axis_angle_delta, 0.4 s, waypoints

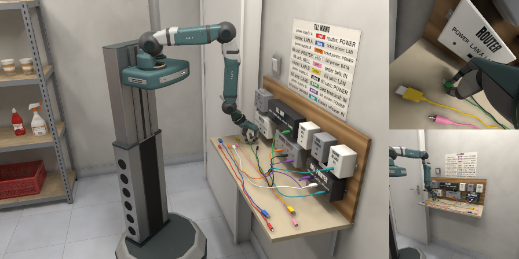R 438 290 895, 0 1 -100, 82 57 1, 4, tips 15 33 124, 15 60 126, 6 44 69. Base. Camera 1098 -1096 1664, -54 73 -41, 81 58 -3

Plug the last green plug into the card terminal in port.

position: -0.1 -0.3 -0.2; rotation: 0.50 0.30 -0.82 14.1; gripper: 0.0; thumb: 0.1 0.4 -0.1; index: 0.1 -0.5 -0.1; middle: 0.0 0.0 0.0
base: 0.0 0.0 0.0
